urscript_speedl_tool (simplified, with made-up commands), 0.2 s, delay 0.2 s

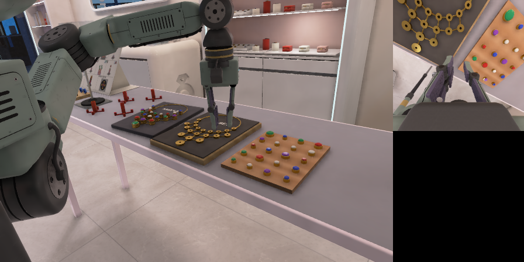R 43 242 607, 0 100 1, 98 0 -18, 22. Base. Camera 346, -3 40 91, 100 9 0

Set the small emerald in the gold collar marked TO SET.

speedl(in_tool([-0.062, 0.025, 0.088, 0.00, 0.00, -0.23]), a=5)
rq_move(208)
set_base([0.000, 0.000, 0.00])
